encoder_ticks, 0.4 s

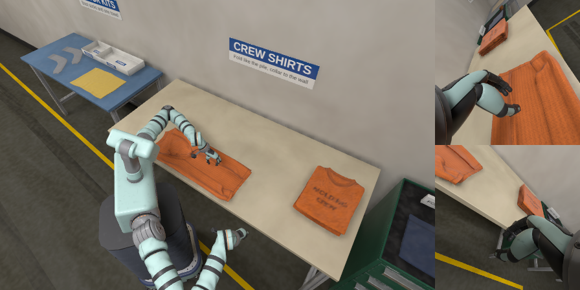R joints 31 86 -29 130 82 -67 55, 428 -281 127, -4 -1 -100, 93 36 -4, 30, tips 13 18 104, 18 61 105, 3 60 105. L joints 54 71 -48 134 80 -83 76, 419 174 128, -8 0 -100, -91 40 7, 30, tips 13 -18 105, 18 -61 106, 4 -61 105. Torso joints 230. Base. Camera 261 -657 1317, 14 62 -77, 96 -26 -3
2405,3026,1722,3530,2985,1287,2669,30,13,18,104,18,61,105,3,60,105,2657,2860,1506,3574,2962,1103,2913,30,13,-18,105,18,-61,106,4,-61,105,230,0,0,2048

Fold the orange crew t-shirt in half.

2405,3027,1722,3531,2985,1287,2670,30,13,18,104,17,61,105,3,61,105,2657,2860,1506,3575,2962,1103,2913,30,13,-18,105,18,-61,106,4,-61,105,230,-2,-1,2036
